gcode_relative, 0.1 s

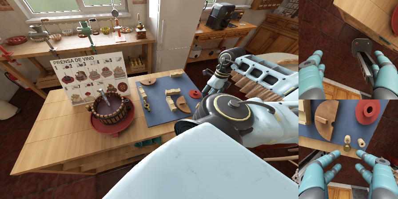R 127 -552 153, -10 3 -99, -24 -97 0, 34, tips 19 -25 131, 19 25 131, -19 25 131, -19 -25 131. L 327 307 345, 0 0 -100, 0 -100 0, 112, tips 19 66 131, 19 -66 131, -19 -66 131, -19 66 131. Base. Head -44 52. Camera 105 -53 586, 44 -43 -79, -69 -72 0

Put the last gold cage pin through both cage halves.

T1 G91 G1 X0.0 Y0.0 Z0.0 A0.0 B0.0 C0.0 S34.2
